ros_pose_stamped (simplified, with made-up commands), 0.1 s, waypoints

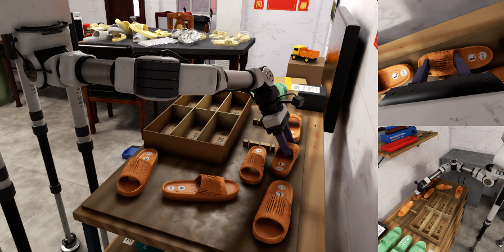R 828 340 47, 51 2 -86, 7 -100 2, 56. Base. Camera 960 -475 513, -46 76 -46, 86 51 0
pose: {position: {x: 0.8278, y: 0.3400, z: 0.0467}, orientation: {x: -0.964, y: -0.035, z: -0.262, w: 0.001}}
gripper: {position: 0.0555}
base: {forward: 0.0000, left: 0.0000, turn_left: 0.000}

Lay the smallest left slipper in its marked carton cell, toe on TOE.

pose: {position: {x: 0.8278, y: 0.3400, z: 0.0767}, orientation: {x: -0.965, y: -0.040, z: -0.260, w: 0.005}}
gripper: {position: 0.0475}
base: {forward: 0.0001, left: 0.0002, turn_left: 0.000}
